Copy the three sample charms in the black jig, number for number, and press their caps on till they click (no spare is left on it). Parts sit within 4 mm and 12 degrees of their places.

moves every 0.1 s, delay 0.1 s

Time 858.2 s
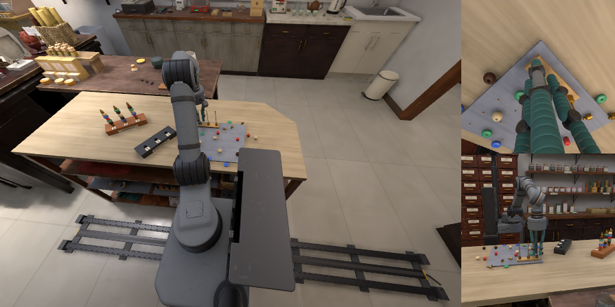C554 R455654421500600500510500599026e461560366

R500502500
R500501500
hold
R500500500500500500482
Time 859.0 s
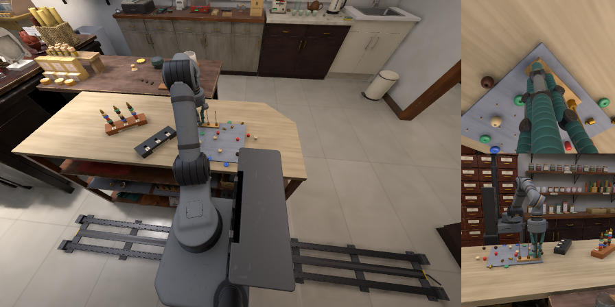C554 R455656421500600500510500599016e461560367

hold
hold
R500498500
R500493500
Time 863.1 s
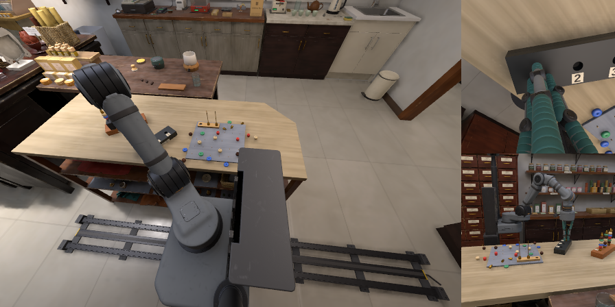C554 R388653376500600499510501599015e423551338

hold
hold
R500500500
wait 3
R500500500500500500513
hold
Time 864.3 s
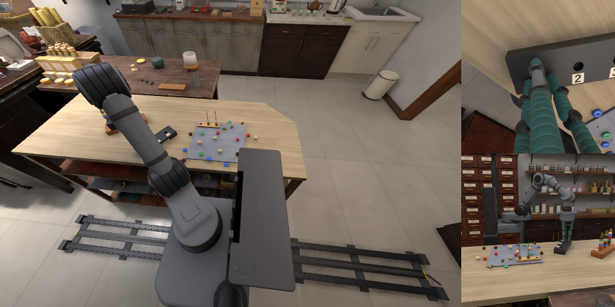C554 R388653376500600500510500599028e423551338

R500498500
R500492500
R500483500
R500469500
R500458500
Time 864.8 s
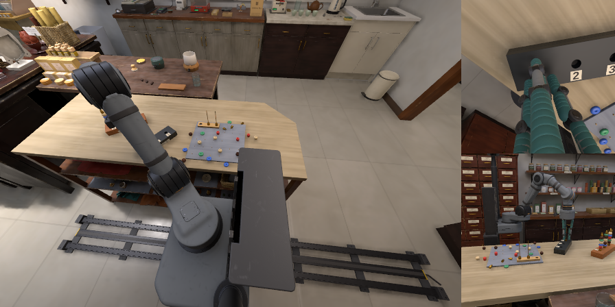C554 R388649376500600500510500599028e424550337

R501452500
R503453501500500499512
R508457504
R516465509
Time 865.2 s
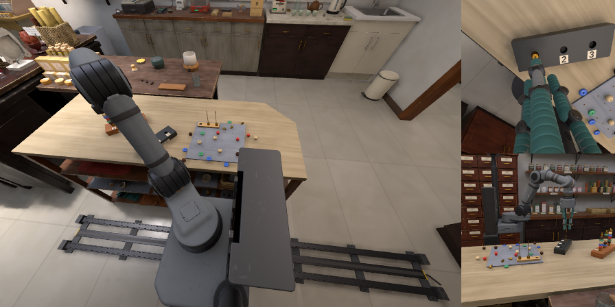C554 R388629376500600500510500599029e428547333

R528478516
R537490521
R543497525
R545500525
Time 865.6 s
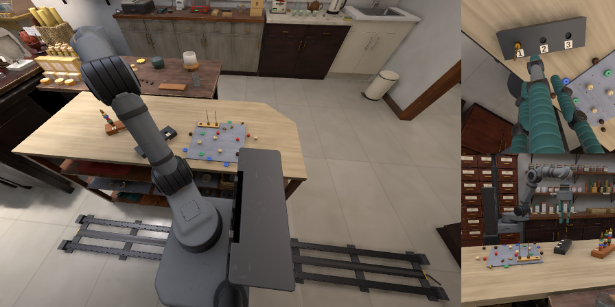C554 R399619382500600500510500599040e434545335

R545501525
R545501525
R544502525
R544503525
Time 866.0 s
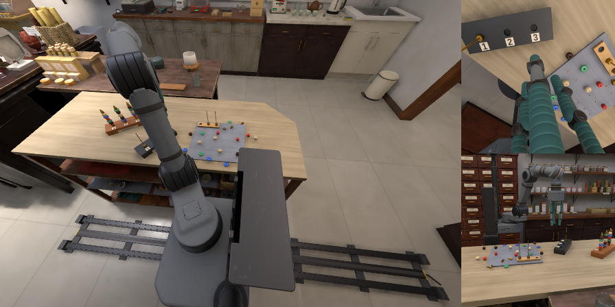C554 R419619393500600500510500599040e444545340

R544505525
R544507525
R544508524
R544507525
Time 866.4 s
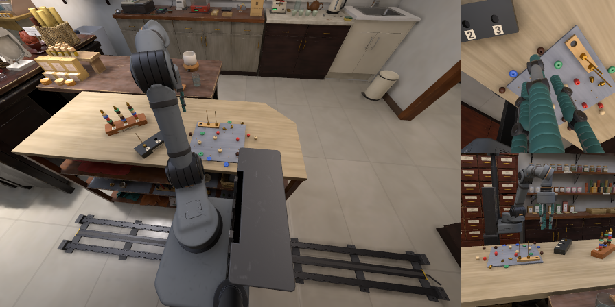C554 R438621404500600499510501599040e453547348

R543507525
R542508524
R538509521
R530508517
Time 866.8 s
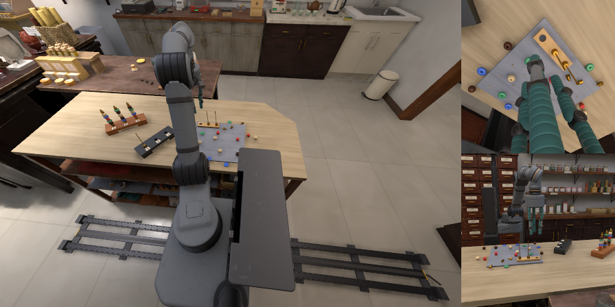C554 R457624415500600499510501599040e463552357

R518506511
R508504505
R503502502
hold
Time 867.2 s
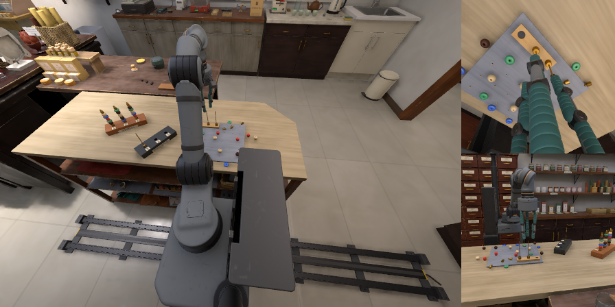C554 R466627420499600499510501599040e468555361

hold
hold
R499505500500500500492
R499513500500500500486
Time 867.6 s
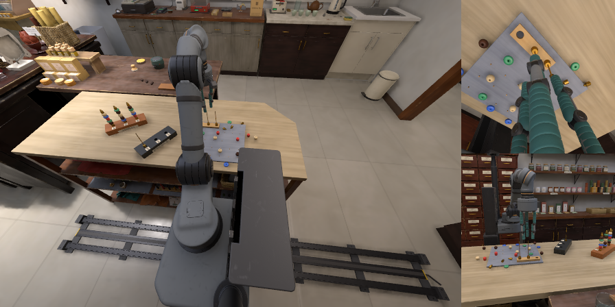C554 R467627420500600500510500599040e468555361

R500526500
R500536500
R500541500
R500541500
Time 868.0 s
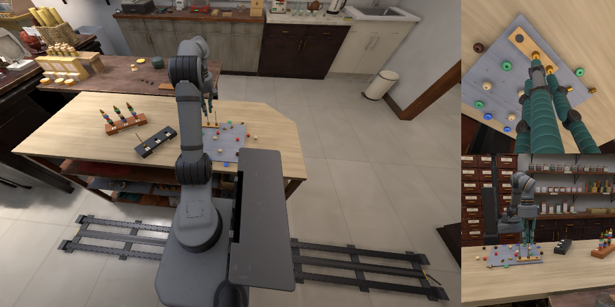C554 R467638420500600499510501599026e468556362

R500535500
R500526500
R500515500
R500507500
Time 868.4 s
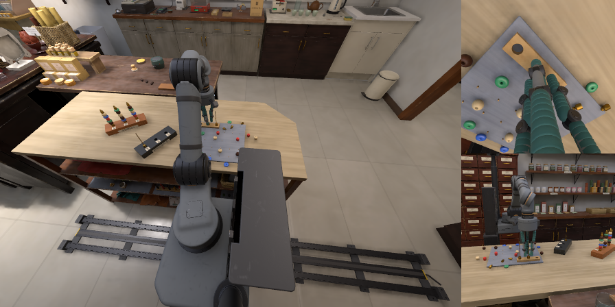C554 R467653420500600499510501599026e467558365

R500503500
hold
hold
R500500500500500500482
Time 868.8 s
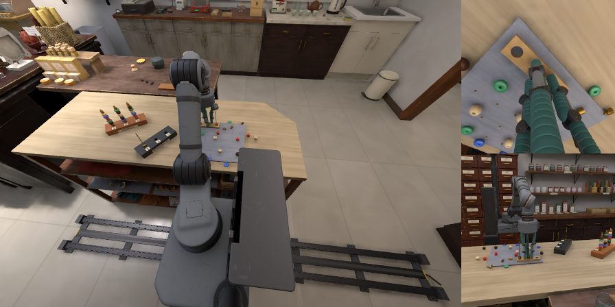C554 R467656420500600499510501599026e467559366

hold
hold
hold
hold
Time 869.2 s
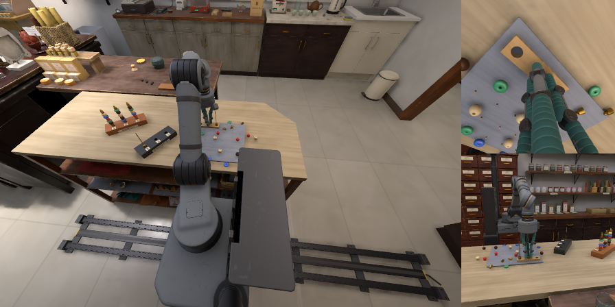C554 R467656420500600499510501599016e467559366

hold
R501499500
R500497500
R500494500
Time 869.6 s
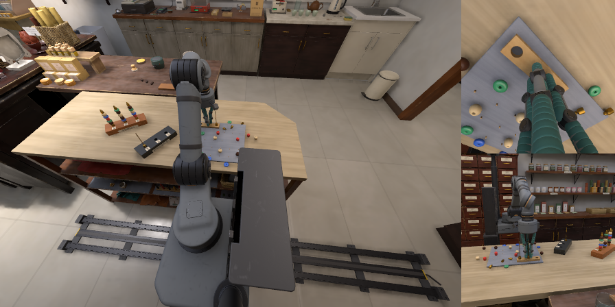C554 R467655420500600499510501599015e467559366

R499486499
R498479498
R489477495
R479480491
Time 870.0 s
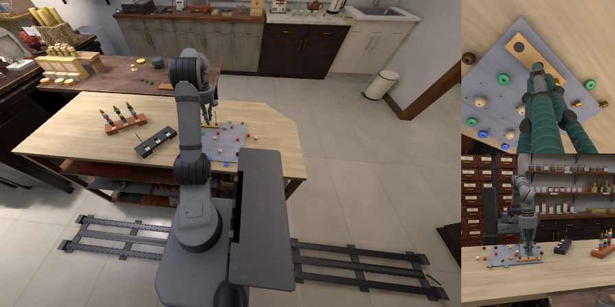C554 R466648419500600500511500599015e467557364

R467487485
R458494480
R454498479
R454499479
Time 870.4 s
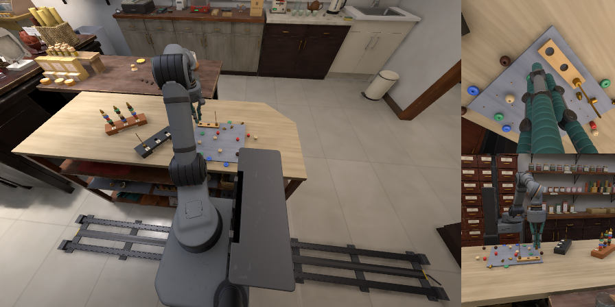C554 R450644412500600500510500599015e459553357

R455498478
R454498478
R454498478
R454499478
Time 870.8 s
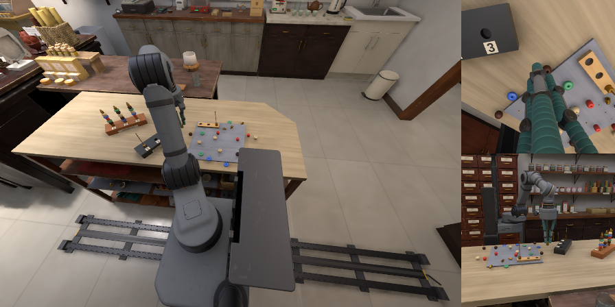C554 R430643403500600500511500599015e448550351

R454498478
R454498479
R456499480
R459501481
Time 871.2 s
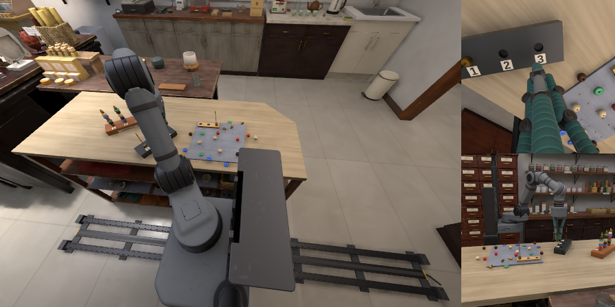C554 R410642394500600500511500599015e437549345

R470505486500500501500
R481509491
R491509496
R498507499
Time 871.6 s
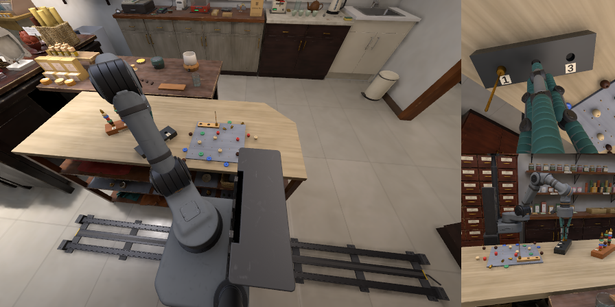C554 R398645388500600500510500599015e429550342

hold
hold
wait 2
R500500501
R500502501
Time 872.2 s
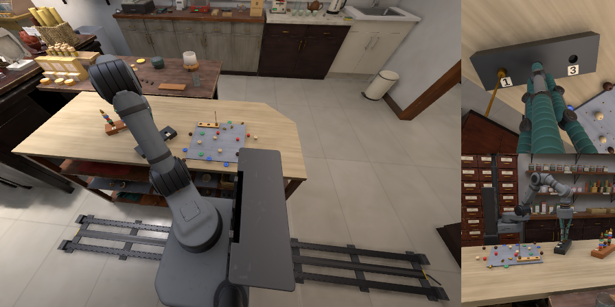C554 R398646388500600500510500599015e429551342

R500504500
R500505500
R499505500
R499505500
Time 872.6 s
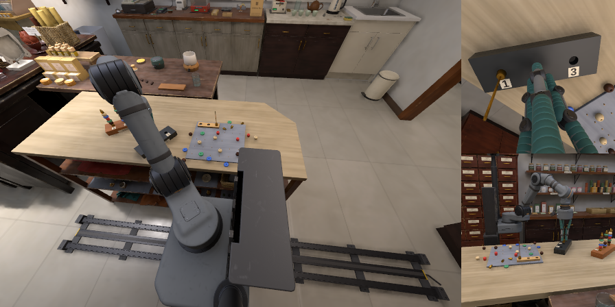C554 R398648388500600500511500599015e428551343

R500506500
R500506500
R500505500
R500505500
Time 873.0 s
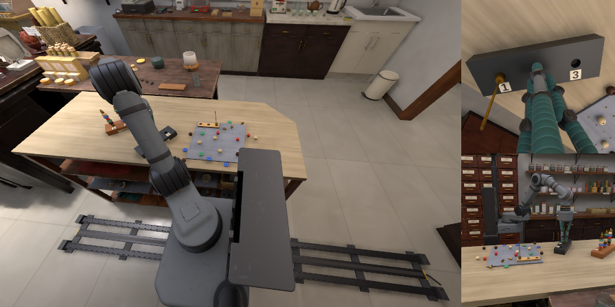C554 R398650388500600500510500599015e428552344

R500505500
R500505500
R500504500
hold
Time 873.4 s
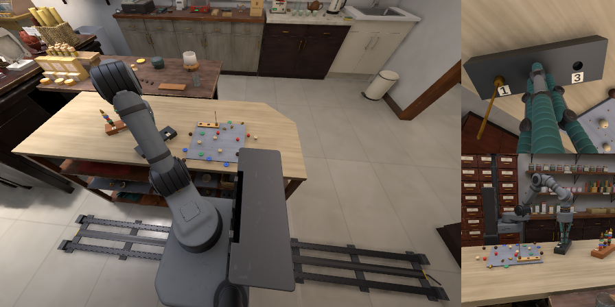C554 R398653389500600500510500599015e427552344

R500501500
hold
hold
R500501500500500500513
hold
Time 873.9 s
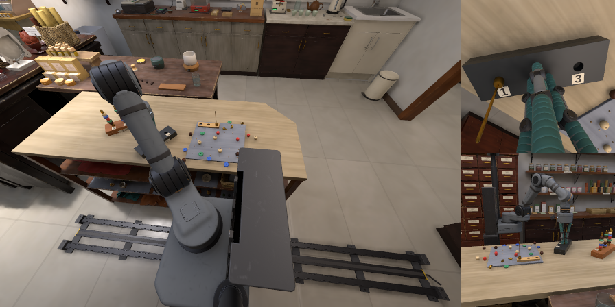C554 R398653389500600500510500599015e427553345

hold
hold
hold
hold
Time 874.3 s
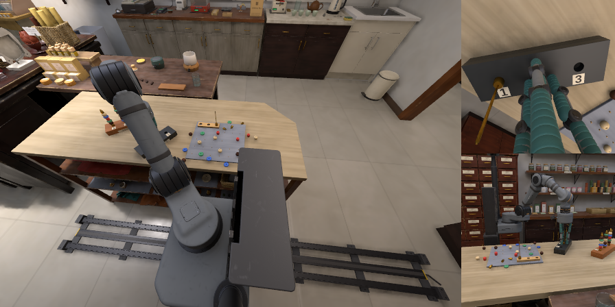C554 R398653388500600500511500599028e427553345

R500496500
R500489500
R500478500
R500465500
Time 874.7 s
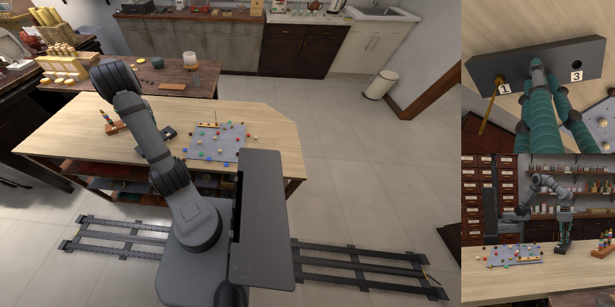C554 R398650388500600500510500599028e427552344

R501456500
R502452500
R509459503500501499512
R520471507
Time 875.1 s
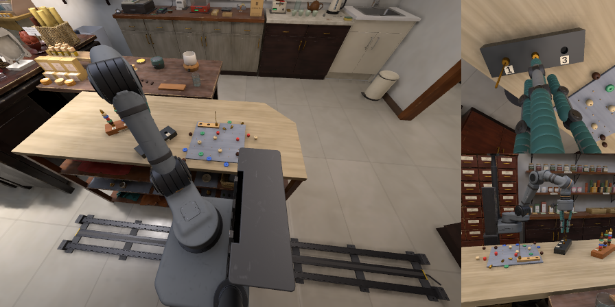C554 R399631389499600500510500599028e431549340

R531483512499502500500
R542493517499503500500
R548499519500503500500
R549501518500503500500
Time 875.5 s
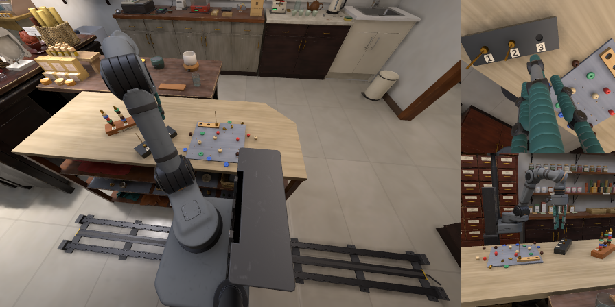C554 R414624394500600500514500599040e438547341

R548501518500503499500
R548501519500503499500
R548501518500503499500
R548501518500503500500
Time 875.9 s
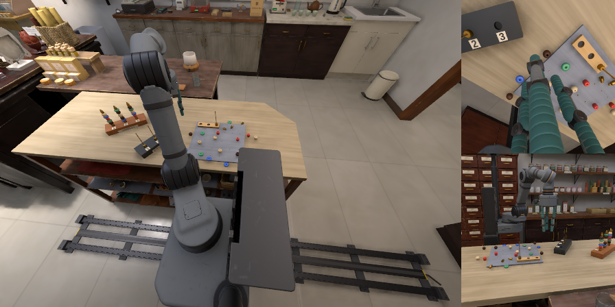C554 R435625402500600500518500598040e449547345

R548501518500503500500
R548501518500503499500
R548501518500503499500
R548501519500503500500
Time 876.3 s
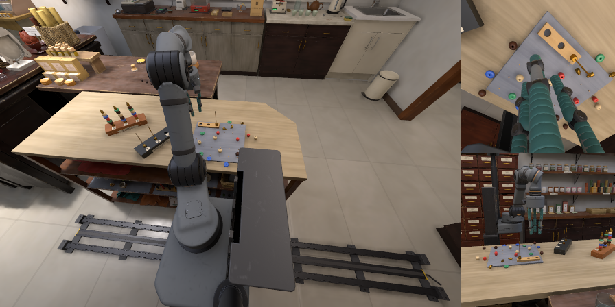C554 R456625410500600500523500597040e460548351

R546502518500503500500
R541503516501503500500
R531504511501502499500
R518504506
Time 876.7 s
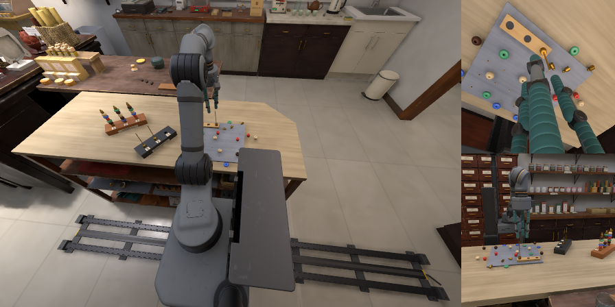C554 R475626417500600500527500596040e471552358

R507503503
R502501502
hold
hold
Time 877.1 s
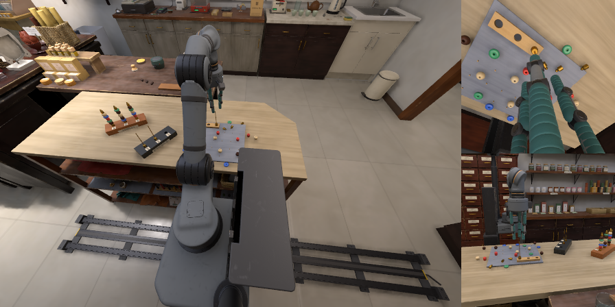C554 R479627419500600500527500596040e473554360

hold
R499505500500500500492
R499513500500501500486
R500526500
R500536500
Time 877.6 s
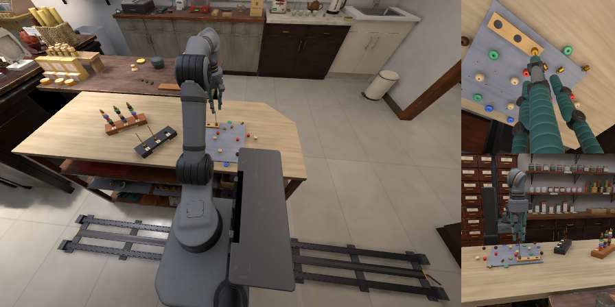C554 R478630419500600500528500596033e473554360

R500541500
R500541500e503505507
R500535500e504505507
R501527500e501505506
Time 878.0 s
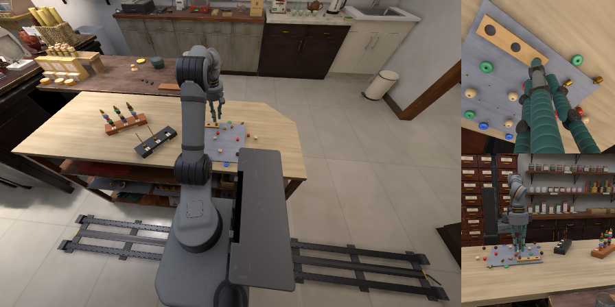C554 R478647418500600499528500596026e473556363

R500515500e500503503
R499507500e500502501
Re500500500
hold
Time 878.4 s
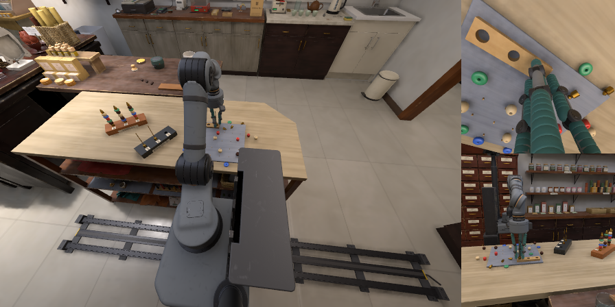C554 R478655418500600500528500596026e473558365

R500500500
R500500500500500500482
hold
hold
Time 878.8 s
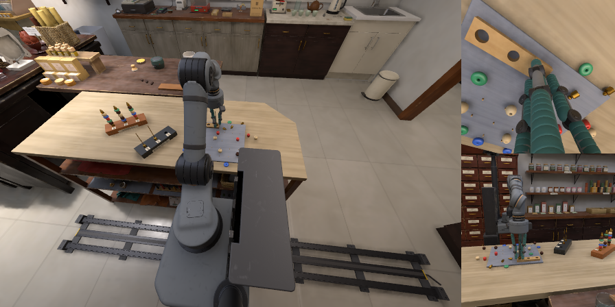C554 R478655418500600500528500596025e473558365

hold
hold
hold
hold
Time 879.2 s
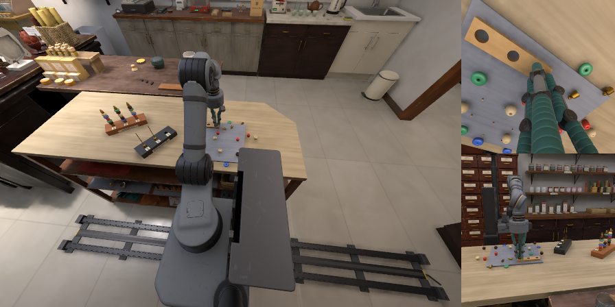C554 R478655418500600500528500596015e473558365

hold
hold
R500497500
R500493500
R499484499
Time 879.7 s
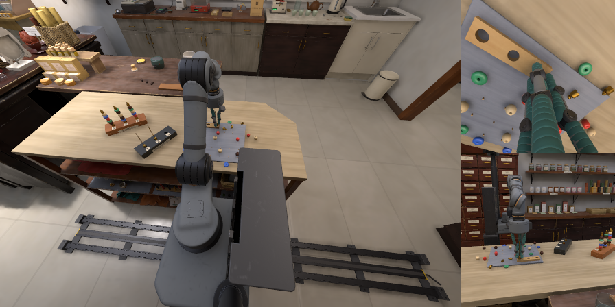C554 R478655418500600500528500596015e473558364

R496477498
R484477496
R471482493
R458489490
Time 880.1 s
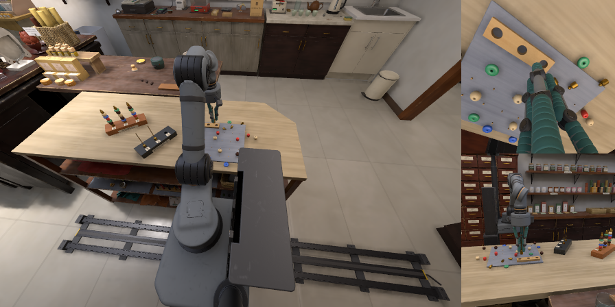C554 R473645417500600500528500596015e471555361

R450496487
R447498486
R447498487
R447498487499499501500
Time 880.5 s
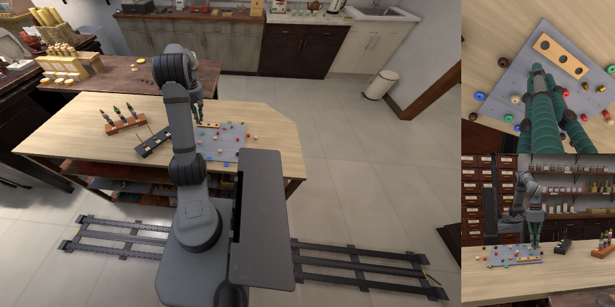C554 R452643412501600500528500596015e460552356

R447499486
R447498486500500501500
R447498487
R448498487
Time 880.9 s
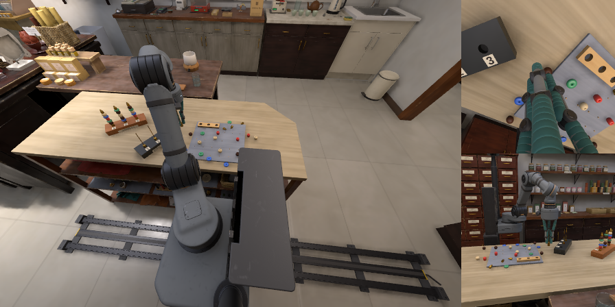C554 R429642406500600500528500596015e447551353

R452500487
R463504490
R475509494
R488509498
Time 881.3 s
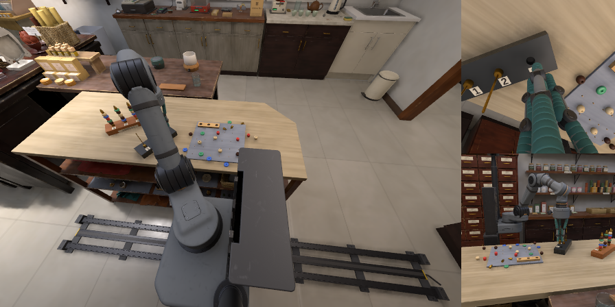C554 R410644401501600500528500596015e436553351

R497507500
R500504500
hold
hold
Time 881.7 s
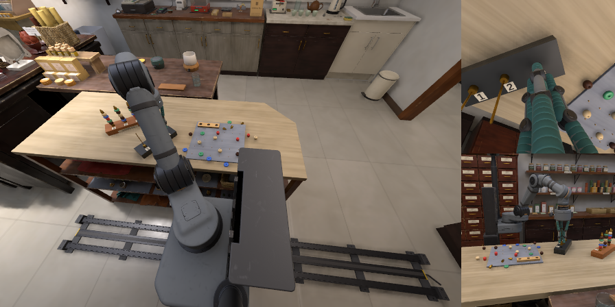C554 R408646401500600500528500596015e433554351

hold
R501502499
R501504499
R500505500
R500505500
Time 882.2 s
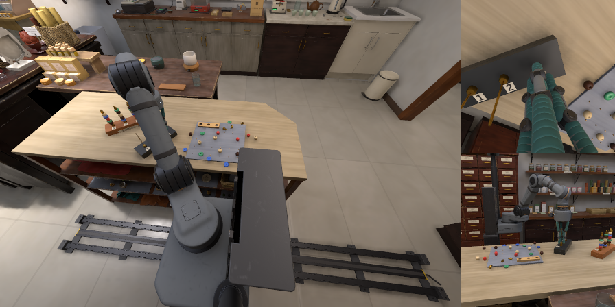C554 R408647401500600500528500596015e433554351

R500505500
R500505500
R500505500
R500505500
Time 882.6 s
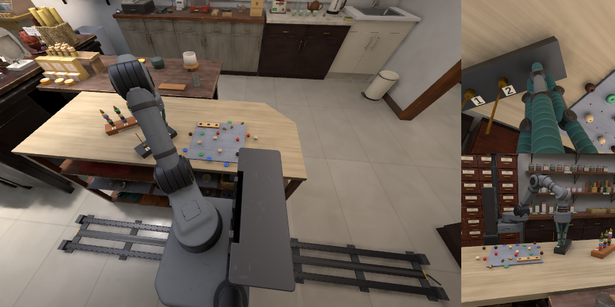C554 R408650401500600500527500596015e433555352

R500505500
R500505500
R500505500
R500504500
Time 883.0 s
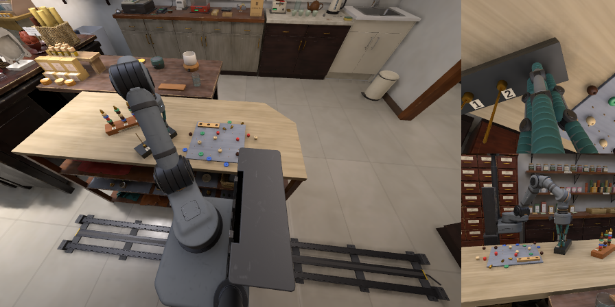C554 R408652401500600500528500596015e433555352

R500502500
hold
hold
R500500500500500500513
hold
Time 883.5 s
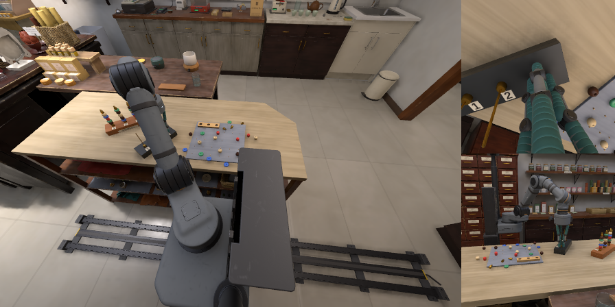C554 R408653401500600500528500596015e432556352

hold
hold
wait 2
R500497500
R500490500
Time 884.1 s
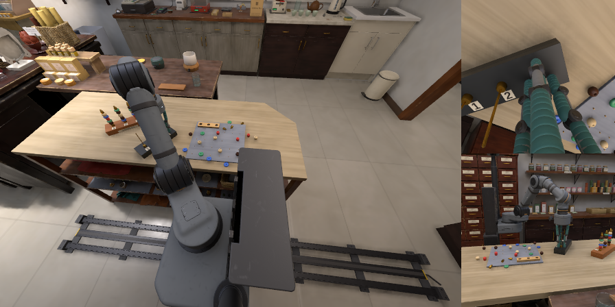C554 R408653401500600500528500596028e432556352

R500478500
R500465500
R500456499
R501452499
